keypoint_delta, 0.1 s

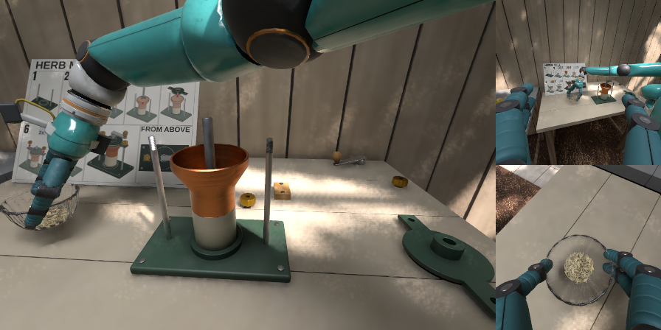R -321 184 292, -47 83 -30, -53 0 85, 77, tips 0 -48 145, 12 46 147, -12 45 146. L -456 -142 -161, 35 10 93, 94 0 -35, 126, tips 0 75 145, 12 -74 147, -12 -74 147. Base. Head -26 23. Camera 234, 0 39 92, 100 0 0

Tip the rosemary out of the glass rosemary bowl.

R511474507498503514510501486t500516499i500484499m500485499 L500500500 B500500500 E501500
